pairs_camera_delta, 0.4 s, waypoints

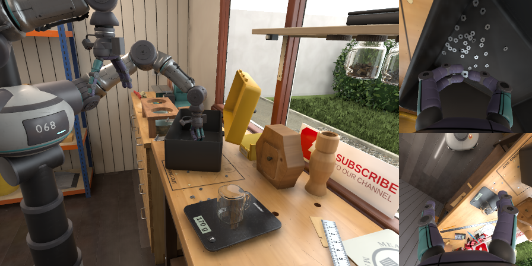R -186 -96 511, -3 93 37, 46 -31 83, 83, tips 0 -50 96, 8 49 97, -8 49 97. L -13 29 908, -3 93 37, -48 -33 81, 5, tips 0 9 84, 8 -8 85, -8 -7 85. Camera 462, 3 -93 -37

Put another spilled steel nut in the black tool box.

L: position x=+3 y=-21 z=-28 rotation rx=+0.0 ry=-1.8 rz=-0.8 grip=+8 thumb thumb_x=+0 thumb_y=+4 thumb_z=+0 index index_x=+0 index_y=-3 index_z=+0 middle middle_x=+0 middle_y=-5 middle_z=-1
